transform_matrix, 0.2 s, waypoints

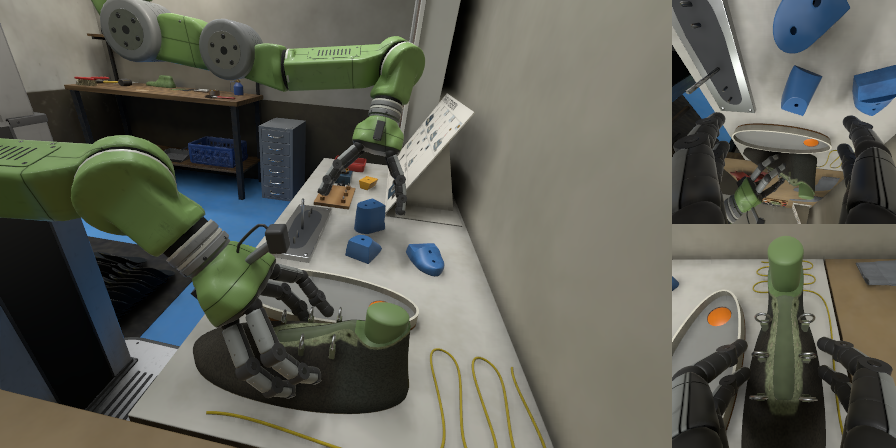R 574 -149 49, 71 4 -71, 6 -100 0, 77, tips 19 -48 146, 18 45 147, -18 48 146, -18 -48 146. L 596 146 116, -11 -43 -90, 99 -3 -11, 126, tips 18 74 147, 18 -74 147, -18 -74 147, -18 74 147. Base. Camera 639 -397 349, -14 87 -47, 98 20 7
right matrix: 0.705 0.064 0.706 0.574 0.046 -0.998 0.045 -0.149 0.707 0.001 -0.707 0.049; gripper: 0.077; thumb: 0.019 -0.048 0.146; index: 0.018 0.045 0.147; middle: -0.018 0.048 0.146; ring: -0.018 -0.048 0.146
left matrix: -0.024 0.994 -0.111 0.596 0.904 -0.026 -0.427 0.146 -0.427 -0.111 -0.897 0.116; gripper: 0.126; thumb: 0.018 0.074 0.147; index: 0.018 -0.074 0.147; middle: -0.018 -0.074 0.147; ring: -0.018 0.074 0.147
base: 0.000 0.000 0.000

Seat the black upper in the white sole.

right gripper: 0.070; thumb: 0.019 -0.045 0.146; index: 0.018 0.040 0.147; middle: -0.018 0.047 0.146
left matrix: -0.024 0.993 -0.112 0.596 0.904 -0.026 -0.427 0.146 -0.427 -0.111 -0.897 0.116
